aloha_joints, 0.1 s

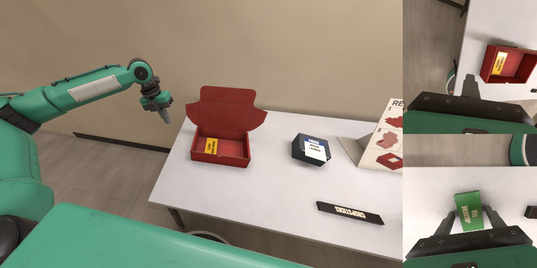R joints 108 104 -115 97 -95 82 -16, 364 -700 19, 1 1 -100, -18 98 1, 75. L joints 90 59 -80 111 102 -87 55, 537 252 170, 1 -26 -97, 5 -97 26, 0. Torso joints 509. Base. Camera 132 16 542, 68 15 -72, 21 -98 0
[1.567, 1.031, -1.395, 1.938, 1.779, -1.517, 0.969, 0.00, 1.885, 1.815, -2.011, 1.689, -1.655, 1.440, -0.285, 0.68, 0.509, 0.000, 0.000, 0.000]

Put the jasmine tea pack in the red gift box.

[1.567, 1.031, -1.395, 1.938, 1.779, -1.517, 0.969, 0.00, 1.885, 1.817, -2.011, 1.690, -1.654, 1.438, -0.286, 0.67, 0.509, 0.000, 0.000, 0.000]
